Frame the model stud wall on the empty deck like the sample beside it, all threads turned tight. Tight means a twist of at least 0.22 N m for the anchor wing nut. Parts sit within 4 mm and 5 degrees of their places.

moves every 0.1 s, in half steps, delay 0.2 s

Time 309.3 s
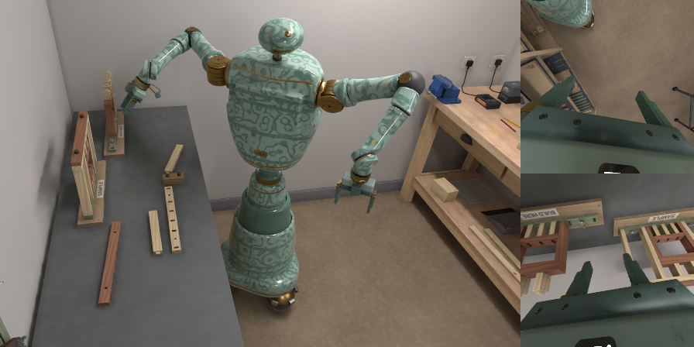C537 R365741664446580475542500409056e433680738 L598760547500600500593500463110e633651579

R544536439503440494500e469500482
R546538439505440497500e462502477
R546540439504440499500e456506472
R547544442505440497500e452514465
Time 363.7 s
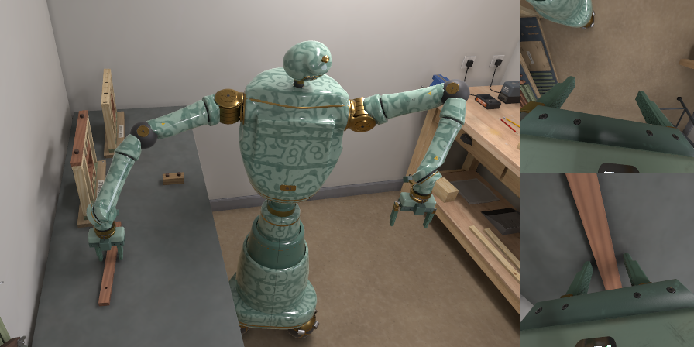C537 R386797505500600500599500514056e411702560 L645760526500600500600500498110e667651569

R500498502500500502469
hold
R500498500500500500500
hold
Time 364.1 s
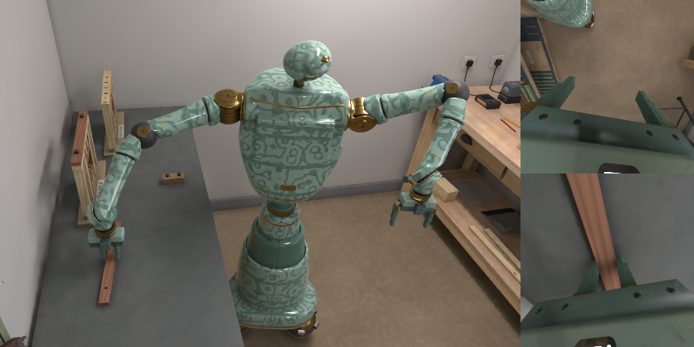C537 R386798505500600500599500514031e411702560 L645760526500600500600500498110e667651569

hold
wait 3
R500492502
R500482502e495484503
R500464502
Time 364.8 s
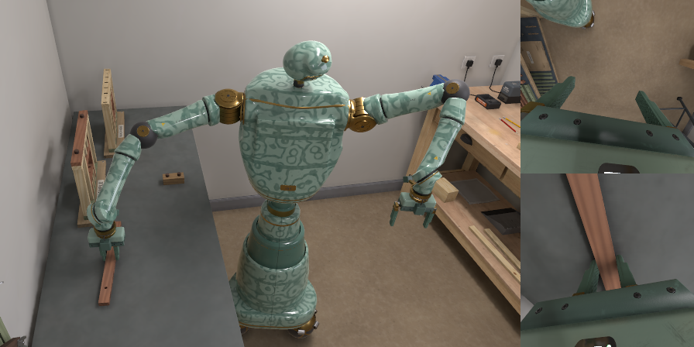C537 R386798505500600500599500514031e411702560 L645760526500600500600500498110e667651569

R500446500
R504422501
R507402497
R514390492500494498500
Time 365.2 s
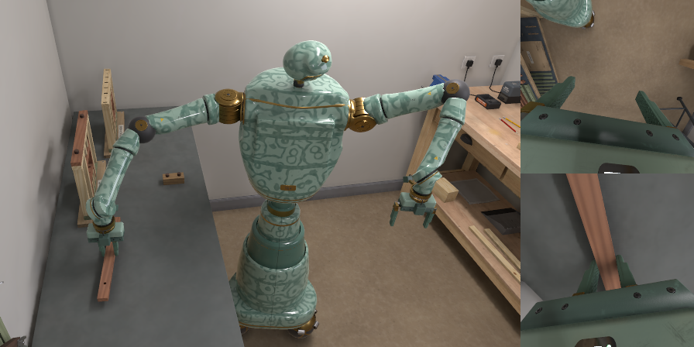C537 R386790505500600500599500514031e409697563 L645760526500600500600500498110e667651568

R521386486500486498500
R528384481500472500500
R533386477500458500500
R535388474502450498500e502470490
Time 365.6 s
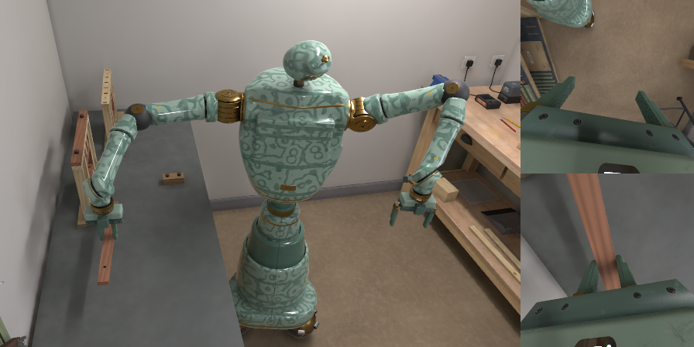C537 R389768504500600500598500519031e406690571 L645760526500600500600500498110e667651568

R538390472502444498500e506468481
R542388471500442500500e510468477
R542390469500444500500e513466472
R542392471500452500500
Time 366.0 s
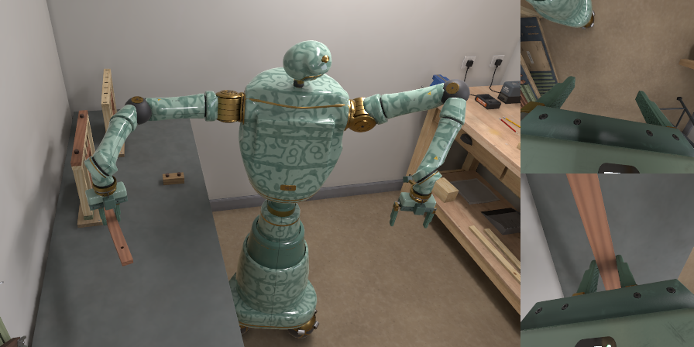C537 R396743498500600500586500552031e406684570 L645760526500600500600500498110e667651568

R540396471500462498500
R531420477500478500500
R519448487500492500500
R509474496
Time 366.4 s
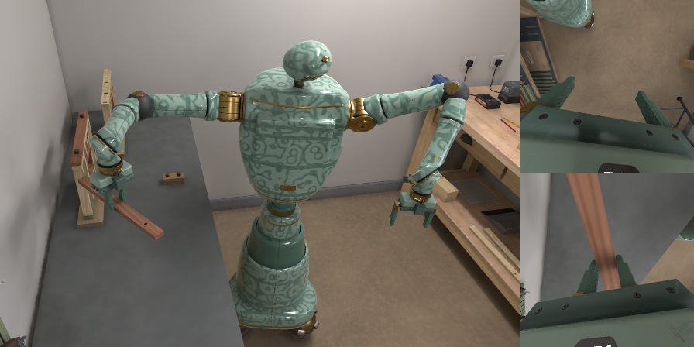C537 R404720492500600499562500579031e409676564 L645760526500600500600500498110e667651569

hold
hold
R500500500
B499500499
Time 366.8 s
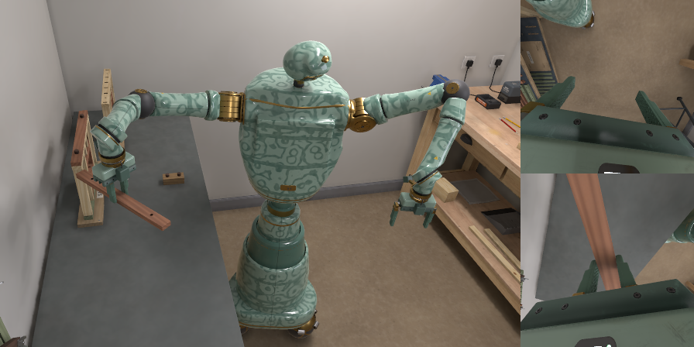C537 R407713490500600500559500581031e411673562 L645760526500600500600500498110e667651569

B493497493
B482493483
B470490471
B460487462
